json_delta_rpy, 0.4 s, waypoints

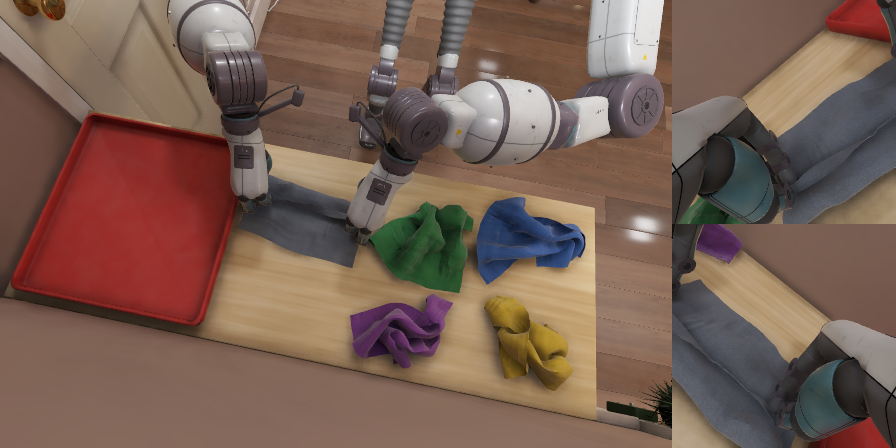R 714 -349 30, -1 0 -100, 100 7 -1, 0, tips 20 55 152, 31 64 154, 6 64 154. L 741 -135 33, -1 0 -100, -97 25 1, 0, tips 21 -51 151, 30 -69 154, 6 -67 152. Base. Camera 980 -177 765, -29 -1 -96, -14 99 3

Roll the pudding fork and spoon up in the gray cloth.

{"right": {"position": {"x": 0.2, "y": 0.0, "z": -0.1}, "grip": 0.18, "thumb": {"thumb_x": 1.5, "thumb_y": -17.6, "thumb_z": 0.6}, "index": {"index_x": -0.7, "index_y": 14.0, "index_z": 0.1}, "middle": {"middle_x": 0.0, "middle_y": 14.8, "middle_z": 0.5}}, "left": {"position": {"x": 0.2, "y": -0.2, "z": 0.1}, "grip": 0.18, "thumb": {"thumb_x": 0.3, "thumb_y": 14.2, "thumb_z": 1.7}, "index": {"index_x": 0.0, "index_y": -10.0, "index_z": 0.9}, "middle": {"middle_x": 0.0, "middle_y": -11.8, "middle_z": 1.7}}}
